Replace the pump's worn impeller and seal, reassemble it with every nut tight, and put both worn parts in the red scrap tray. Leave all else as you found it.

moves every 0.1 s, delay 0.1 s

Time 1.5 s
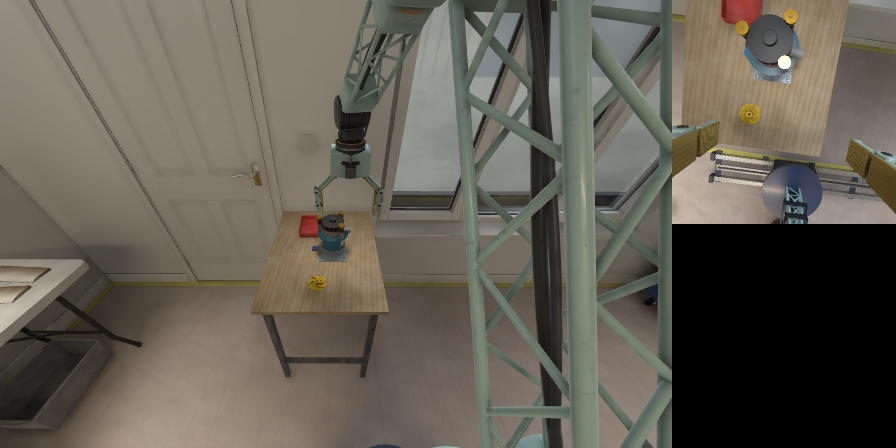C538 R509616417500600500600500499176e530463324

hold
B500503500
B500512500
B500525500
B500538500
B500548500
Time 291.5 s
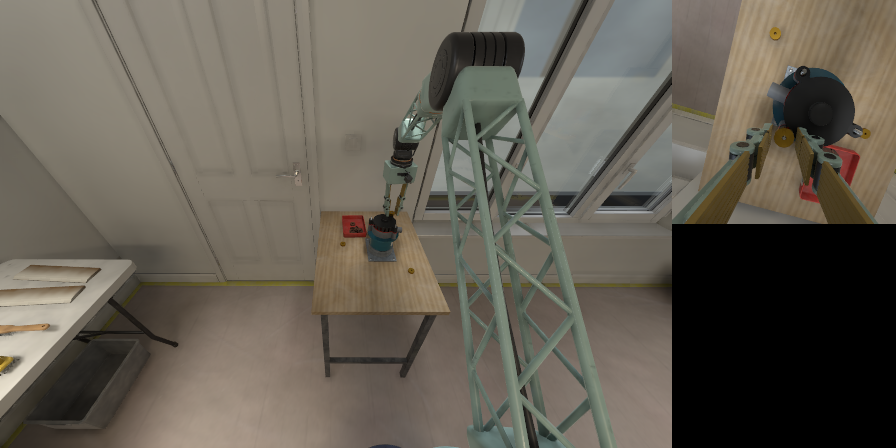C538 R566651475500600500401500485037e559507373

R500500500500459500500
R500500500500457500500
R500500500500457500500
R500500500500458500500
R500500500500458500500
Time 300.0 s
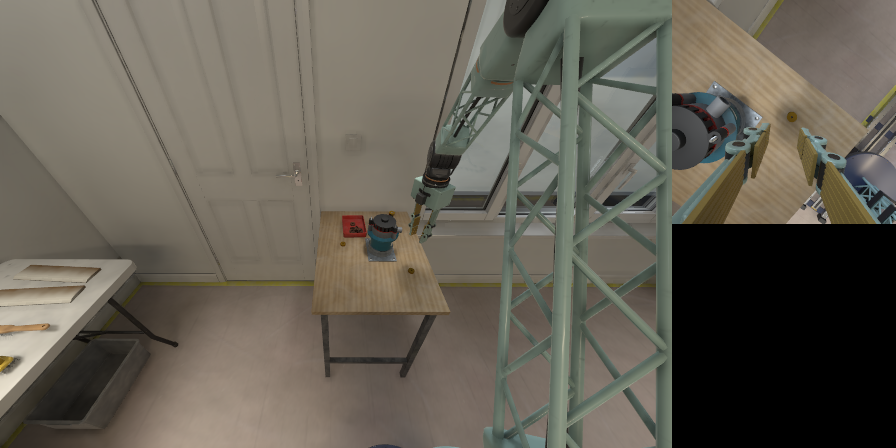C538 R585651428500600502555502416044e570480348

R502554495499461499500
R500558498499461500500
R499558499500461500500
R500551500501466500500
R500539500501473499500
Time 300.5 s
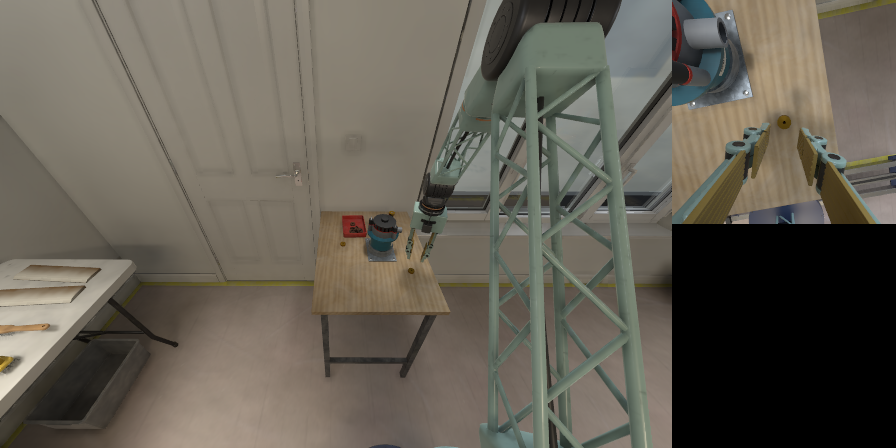C538 R586679424499600499596500472044e574495362

R500523500501484499500
R499509500501493500500
R500501500501499500500
hold
hold
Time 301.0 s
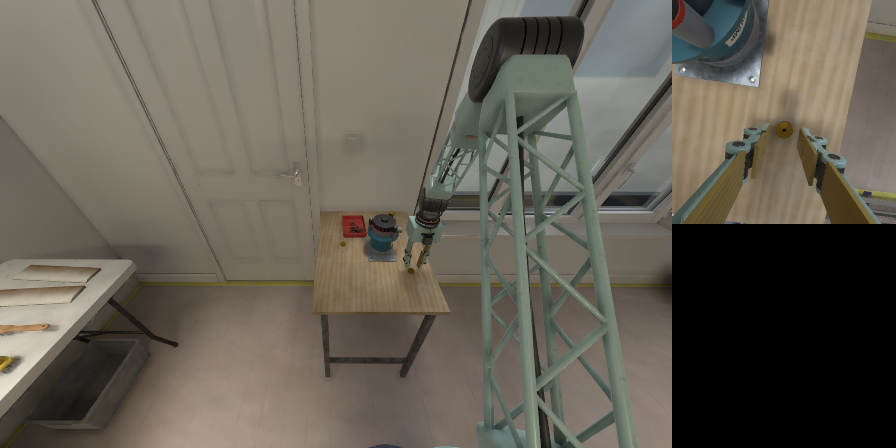C538 R586690424500600500600500499044e575503368

hold
hold
R500507500
R500515500
R500520501
R500517500
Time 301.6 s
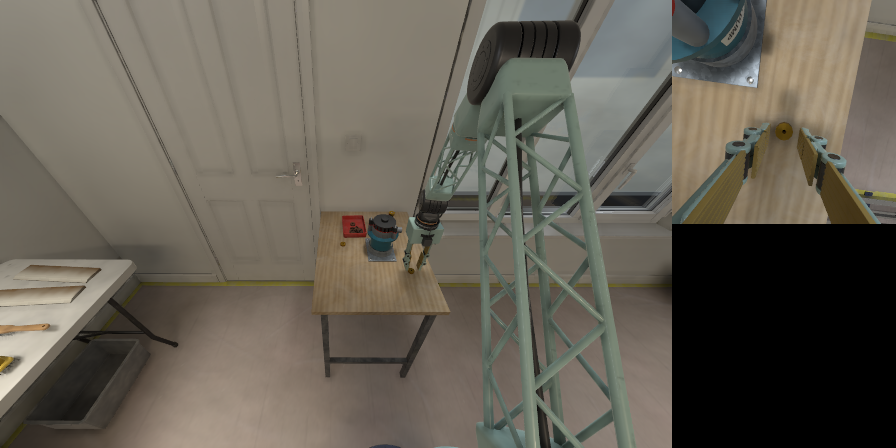C538 R587693425500600500600500499044e575505369

R500512500
R500508500
R500505500
hold
hold
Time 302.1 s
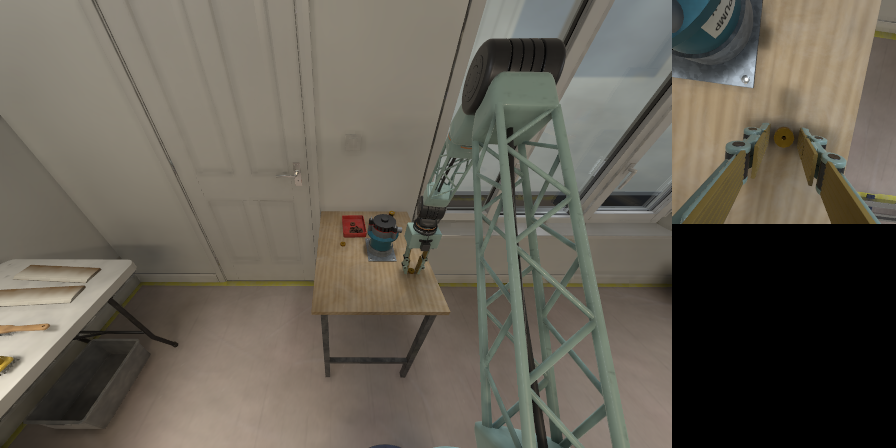C538 R587699425500600500600500499044e576509372

R500500500500500500474
hold
hold
hold
hold
hold
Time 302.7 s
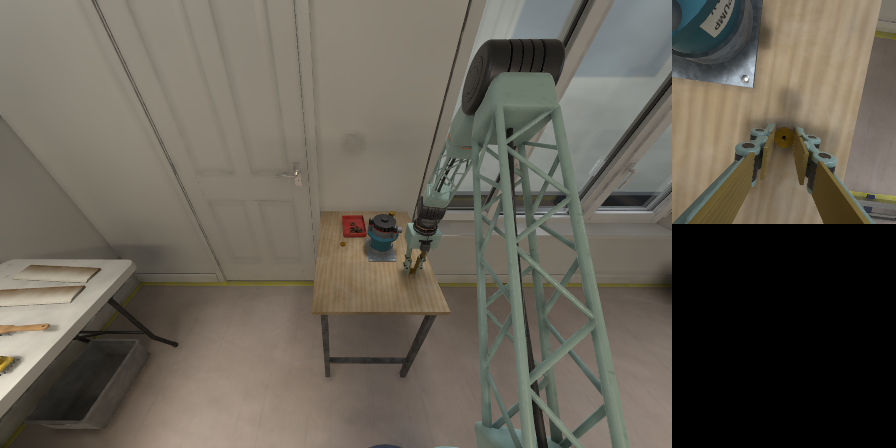C538 R587699425500600500600500499027e576509372

hold
hold
R500483500
R500466500500498500500
R500454500500485500500
R500456501499471500500
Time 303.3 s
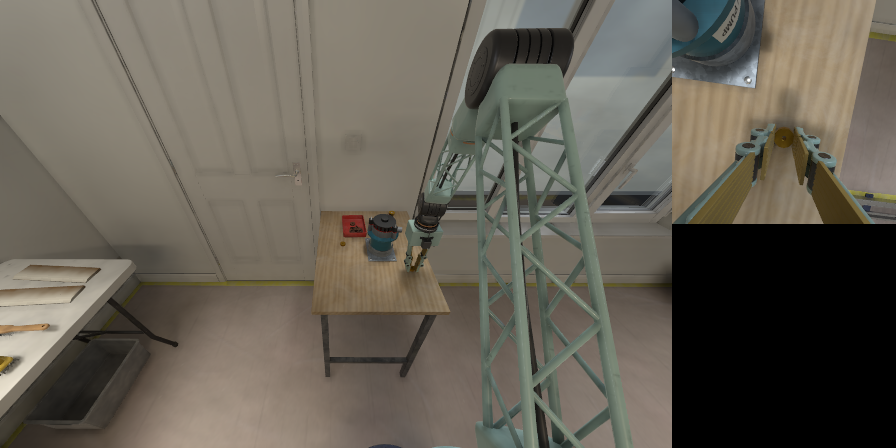C538 R587693425500600501600500500027e575504369

R500457500498462500500
R500457500499459500500
R500458500499458500500
R500458500499458500500
R499458502499457500500
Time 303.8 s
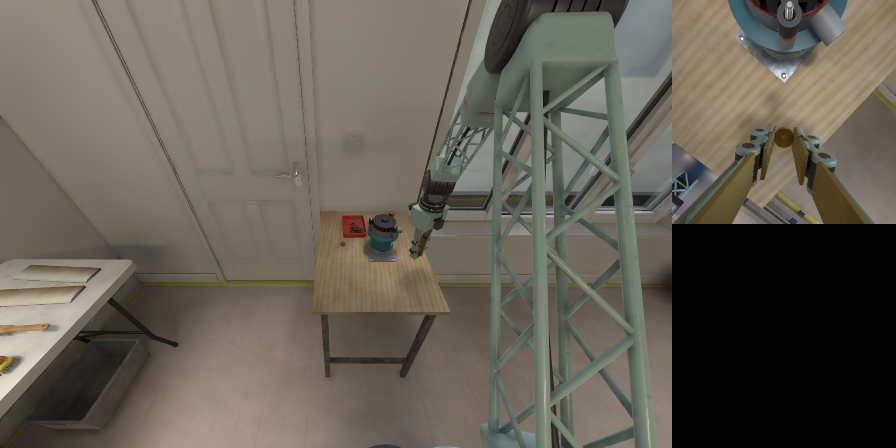C538 R587670425500600500580499560027e573490357

R497461504500457500500
R494465507499457500500
R492469510499456500500
R489474514499456500500
R487478516500457501500
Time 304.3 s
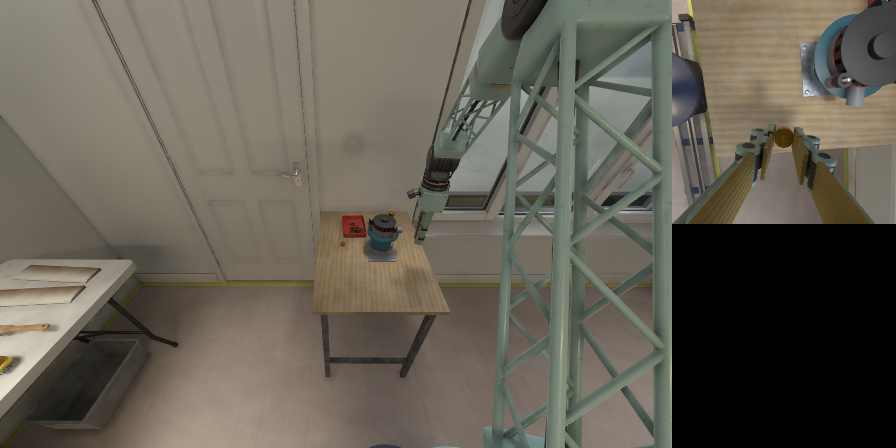C538 R584650427501600500515500599027e569480348

R484482520500457501500
R482486523500457501500
R478492527500457500500
R476495530501457500500
R474499532501456500500
